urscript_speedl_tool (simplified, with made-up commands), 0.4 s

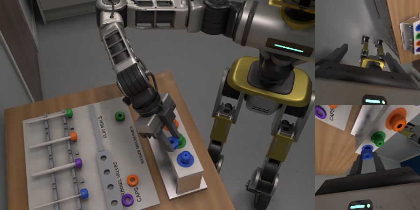R 36 720 446, 45 87 -22, 45 0 90, 32. L 414 528 417, 0 100 0, -93 0 37, 110. Base. Camera 910, 0 79 62, 100 0 0

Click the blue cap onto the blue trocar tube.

right: speedl(in_tool([-0.059, 0.000, 0.054, 0.00, 0.00, 0.00]), a=5)
right: rq_move(203)
left: speedl(in_tool([0.000, 0.000, 0.000, 0.00, 0.00, 0.00]), a=5)
left: rq_move(0)
set_base([0.000, 0.000, 0.000])
